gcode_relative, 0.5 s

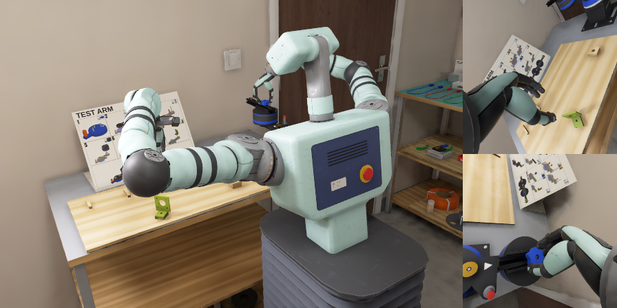R 568 -163 230, -14 -12 -98, 74 64 -19, 26, tips 11 19 104, 18 57 105, 3 58 105. L 338 363 231, 0 0 -100, -91 43 0, 42, tips 13 -12 105, 20 -66 105, 5 -67 105. Base. Camera -697 695 692, 80 -44 -41, -50 -86 -5

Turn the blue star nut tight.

T1 G91 G1 X0.5 Y0.1 Z-1.1 A0.0 B0.3 C-0.8 S10.7
T1 M100 (thumb) 1.8 3.6 -1.6
T1 M100 (index) 0.4 -1.7 -0.8
T1 M100 (middle) 0.5 -1.0 0.3
T2 G91 G1 X0.0 Y0.0 Z0.0 A0.0 B0.0 C0.0 S42.6
